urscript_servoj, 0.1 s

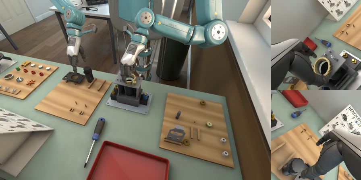R joints 63 44 -96 111 24 -56 70, 440 -139 144, 0 0 -100, 95 31 0, 57, tips 15 -2 124, 15 96 125, 6 44 74. L joints 29 32 -54 122 8 -90 62, 410 137 178, 0 0 -100, -100 -5 0, 41, tips 15 -8 124, 15 -85 126, 6 -44 73. Torso joints 429. Base. Camera 785 376 567, -59 -33 -74, -49 87 1
servoj([1.1075, 0.7688, -1.6785, 1.9361, 0.4112, -0.9775, 1.2229]) # right
rq_move(103) # right
set_thumb([0.015, -0.002, 0.124]) # right
set_index([0.015, 0.096, 0.125]) # right
set_middle([0.006, 0.044, 0.074]) # right
servoj([0.4980, 0.5667, -0.9396, 2.1210, 0.1390, -1.5763, 1.0798]) # left
rq_move(146) # left
set_thumb([0.015, -0.008, 0.124]) # left
set_index([0.015, -0.085, 0.126]) # left
set_middle([0.006, -0.044, 0.073]) # left
set_torso([0.429])
set_base([0.000, 0.000, 0.0000])

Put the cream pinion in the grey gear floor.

servoj([1.1075, 0.7683, -1.6785, 1.9366, 0.4108, -0.9786, 1.2233]) # right
set_thumb([0.016, -0.003, 0.125]) # right
set_index([0.015, 0.097, 0.125]) # right
servoj([0.5152, 0.6007, -0.8762, 2.2058, 0.1919, -1.6713, 1.0841]) # left
rq_move(188) # left
set_thumb([0.015, -0.021, 0.124]) # left
set_index([0.015, -0.075, 0.125]) # left
set_middle([0.006, -0.044, 0.074]) # left
